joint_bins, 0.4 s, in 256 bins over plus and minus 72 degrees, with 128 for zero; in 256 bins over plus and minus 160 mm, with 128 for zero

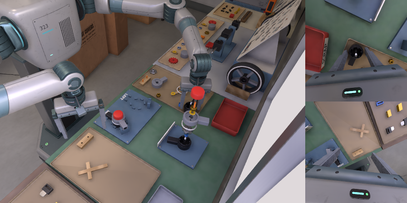R joints 106 51 -101 125 -81 86 -70, 488 -239 948, 0 0 -100, -60 -80 0, 128. L joints 91 28 -102 74 94 -80 -14, 722 194 833, 0 0 -100, -86 -51 0, 70. Torso joints 635. Base. Camera 941 -518 1642, -35 58 -74, 83 55 4

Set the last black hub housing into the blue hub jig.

128 128 128 128 128 128 128 255 128 128 128 128 128 128 128 140 128 128 128 128
